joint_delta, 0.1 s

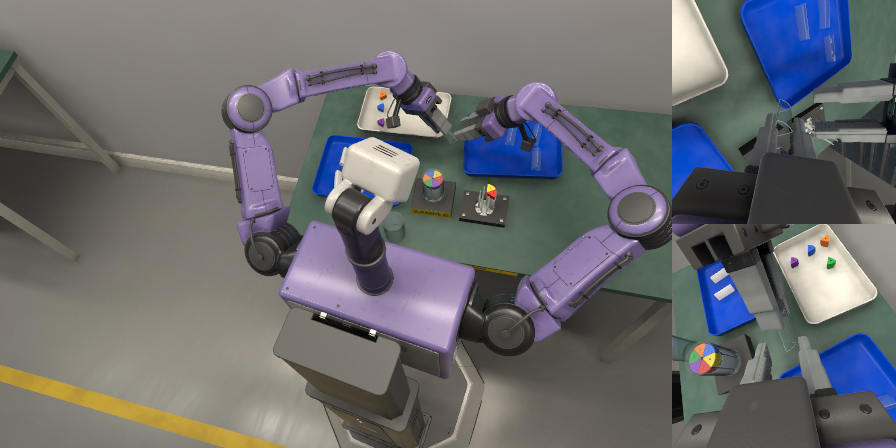R joints 126 38 55 97 -8 -56 -41, 522 -34 145, 0 71 -71, 99 -9 -9, 34. L joints 134 26 46 94 -3 -58 25, 520 22 138, 0 -57 -82, -33 -78 54, 19. Torso joints 592. Base. Camera -252 -227 1257, 35 31 -88, 37 -91 -17

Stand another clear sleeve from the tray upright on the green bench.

R560508438502570473688500 L490428524464408421373496 B500500500
